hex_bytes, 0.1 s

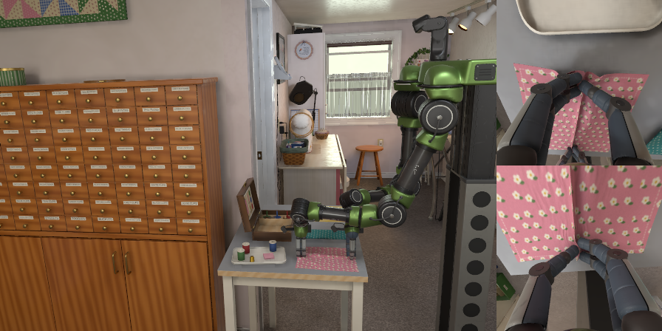R 400 776 1580, 0 100 -1, 16 1 99, 0, tips 0 -8 147, 12 6 148, -12 6 147. L 195 778 1612, 0 100 0, 16 0 99, 0, tips 0 8 145, 12 -5 147, -12 -3 147. Base. Camera 1595, -1 23 97, 100 4 0

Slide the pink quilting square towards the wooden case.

7FE7FB7EC800800800FEF8008187ED8007E77F38007EA7F28017F97F4800800800FF6800800800800800800800800800800800800
